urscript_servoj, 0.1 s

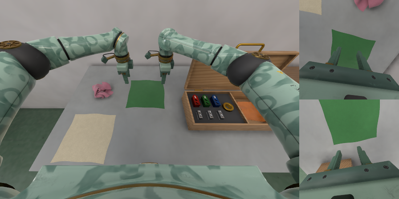R joints 88 12 -86 64 117 -109 -4, 566 -75 172, 0 -1 -100, 100 1 0, 49. L joints 95 20 -99 69 -117 98 -72, 570 131 170, 0 0 -100, 100 -1 0, 48. Torso joints 367. Base. Head 0 54. Camera 128 0 573, 58 0 -81, 0 -100 0
servoj([1.5392, 0.2160, -1.4972, 1.1176, 2.0397, -1.8987, -0.0727]) # right
rq_move(142) # right
servoj([1.6601, 0.3555, -1.7248, 1.1974, -2.0432, 1.7068, -1.2616]) # left
rq_move(143) # left
set_torso([0.367])
set_base([0.000, 0.000, 0.0000])
set_head([0.0015, 0.9494])

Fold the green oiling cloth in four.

servoj([1.5285, 0.2332, -1.4561, 1.1705, 2.0175, -1.9341, -0.0260]) # right
servoj([1.6976, 0.3704, -1.7602, 1.2356, -2.0059, 1.6786, -1.2300]) # left
set_torso([0.340])
set_head([-0.0003, 0.9495])
